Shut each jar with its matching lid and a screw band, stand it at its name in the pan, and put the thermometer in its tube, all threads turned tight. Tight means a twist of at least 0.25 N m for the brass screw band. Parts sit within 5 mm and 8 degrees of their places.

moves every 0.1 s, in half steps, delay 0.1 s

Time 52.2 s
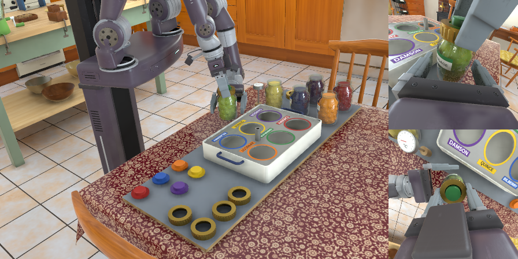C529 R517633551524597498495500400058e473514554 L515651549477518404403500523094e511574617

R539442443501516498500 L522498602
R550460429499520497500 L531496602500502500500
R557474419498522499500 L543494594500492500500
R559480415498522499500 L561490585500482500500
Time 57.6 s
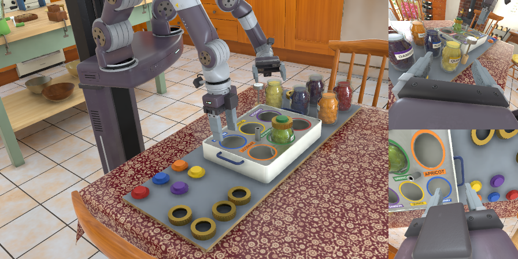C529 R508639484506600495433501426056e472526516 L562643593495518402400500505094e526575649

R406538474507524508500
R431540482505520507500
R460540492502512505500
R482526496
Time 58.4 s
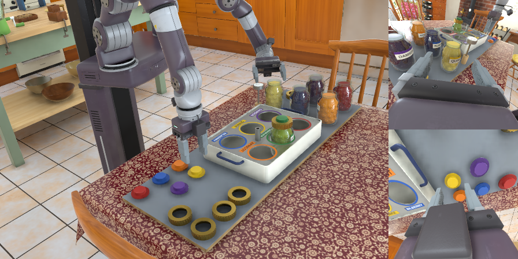C529 R488651478500600500421500439053e466532506 L562643593495518402400500505094e526575649

hold
R501518503500502500500 L501522476
R500536504 L501546452
R498544504 L500550431497500501500
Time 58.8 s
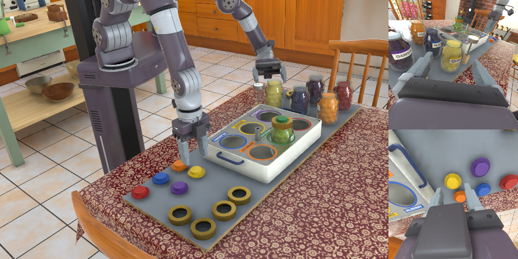C529 R488653478500600500420500440053e467533506 L562647590495518402400500505094e527577648

R499540502 L499540424
R499532502 L497526432
R497524501 L497512447
R497514501 L498504468
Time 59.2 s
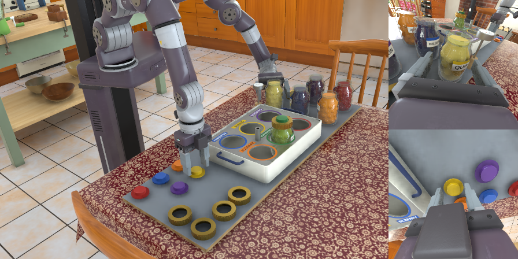C529 R488662478500600500420500440053e469540503 L562654575495517402400500505094e528586639

R499504502 L498500486
hold
hold
R499498502501500498466 L499498502501500498464
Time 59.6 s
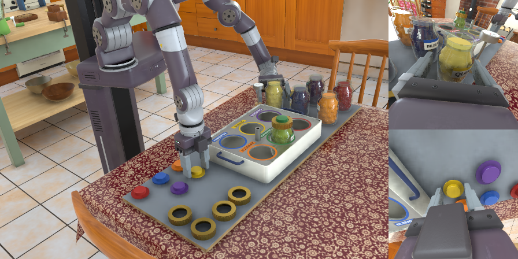C529 R488663478500600500420500440053e470542502 L561655572495517402400500505094e527587636

hold
R497498501500500500500
hold
hold
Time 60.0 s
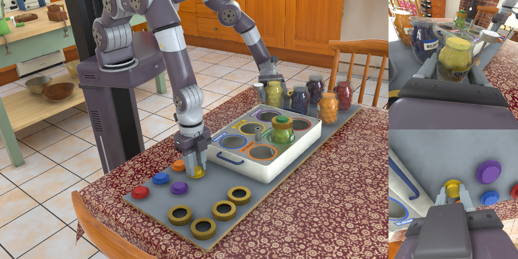C529 R488663478500600501420500440031e469542502 L561655572495517402400501505070e527587636

hold
R499470502 L490486506499498502500
R501440507500496500500 L479472512499496502500
R508424529500486500500 L459470525500492500500
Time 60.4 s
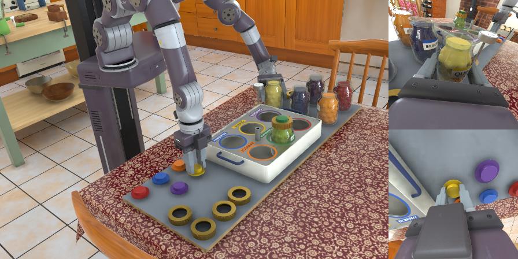C529 R488659478500600500420500440030e469540503 L560653572496517402400500504070e527586636

R515424552500474500500 L441480536500490500500
R524430569500462500500 L432488540498488499500
R531440582500456500500 L428492534498492499500
R534448590502450501500 L421494515498508499500
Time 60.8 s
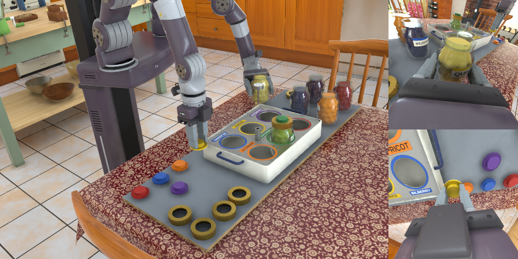C529 R492644490500600499435500424030e468527513 L548650580505517402400500495070e522576640

R534452594503446499500 L417496493499524502500
R536454595503442499500 L422496469499530502500
R538454596503442499500 L430496453498530499500
R537458598502442501500 L442496441498524499500
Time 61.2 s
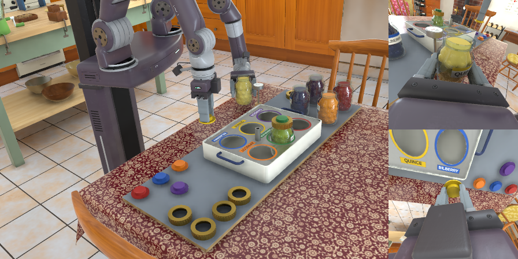C529 R500634509500600499470499405030e469518528 L532650577490518402401499511070e518574639

R536464600502444501500 L450496434498518499500
R538470601503448499500 L457496428500510500500
R541476604503450499500 L462496428
R541484604503454499500 L465496430
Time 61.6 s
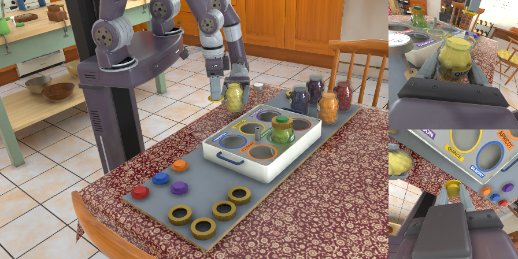C529 R509627530500600499508499400030e469512542 L522650562479518404402500521069e516574628

R540490601503460499500 L468496433
R532496585503468499500 L474494448
R523498562503478499500 L483496467498502499500
R512498535503488499500 L491496482
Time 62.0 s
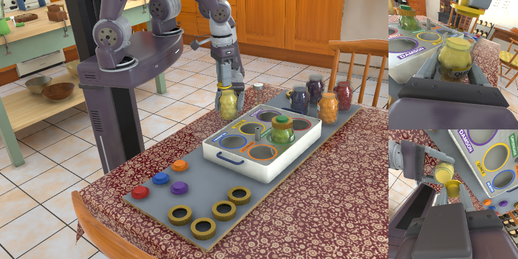C529 R516625549500600500535500406030e472513553 L516650550479517404402500521070e511574618

R504498515 L495496493
R499500506500498500500
hold
R499498502 L498496499
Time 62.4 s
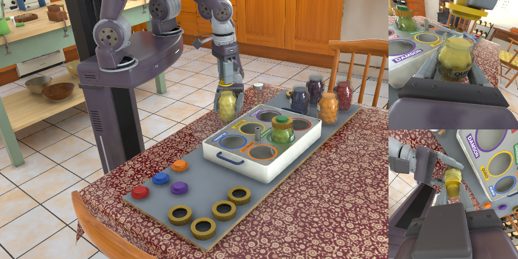C529 R517625553500600500538500408030e473513555 L515650548478517404402500522070e510574616

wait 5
L497498501
hold
hold
hold
R499520502
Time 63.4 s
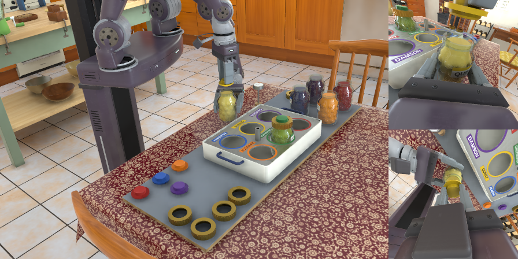C529 R518625553500600500538500408030e473513555 L515650548478517404402500522070e510574616

R498542504
R498542504 L500498500
R499528502
R497514501
